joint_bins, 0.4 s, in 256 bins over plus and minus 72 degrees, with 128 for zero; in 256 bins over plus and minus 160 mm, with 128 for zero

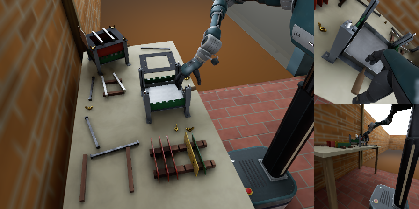R joints 59 66 -94 122 24 -57 78, 449 -198 901, -4 1 -100, 100 1 -4, 90, tips 15 -6 124, 23 100 125, 6 99 125, -10 40 66, -22 39 60. Torso joints 802. Base. Camera 738 644 1594, -10 -72 -68, -98 18 -4

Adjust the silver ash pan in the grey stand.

124 126 127 124 123 131 131 239 128 128 128 128 128 128 128 128 128 128 128 128 128 128 128 128 128 128 128
